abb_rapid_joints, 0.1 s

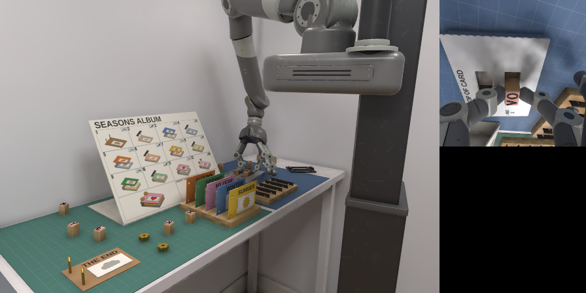R joints 28 68 -25 104 45 51 73, 360 -279 842, -4 34 -94, -100 2 6, 16, tips 0 -22 175, 30 95 176, 0 18 178, -30 95 176. Torso joints 956. Base. Camera -97 837 1176, 46 -87 -20, -88 -47 1
MoveAbsJ [27.8,68.3,-25.3,104.2,44.9,51.5,72.5], vmax, fine, tool0;
g_MoveTo 16.3;
Set_thumb [0.0,-21.6,175.1];
Set_index [30.3,94.9,175.8];
Set_middle [0.0,18.1,177.6];
Set_ring [-30.3,94.7,176.1];
Set_torso [956.0];
Set_base [0.0,0.0,0.0];

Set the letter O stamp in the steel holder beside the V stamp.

MoveAbsJ [27.8,68.4,-25.3,104.1,44.9,51.4,72.5], vmax, fine, tool0;
g_MoveTo 2.7;
Set_thumb [0.0,-20.5,174.6];
Set_index [30.3,94.8,175.9];
Set_middle [0.0,16.7,177.1];
Set_ring [-30.3,95.4,176.1];
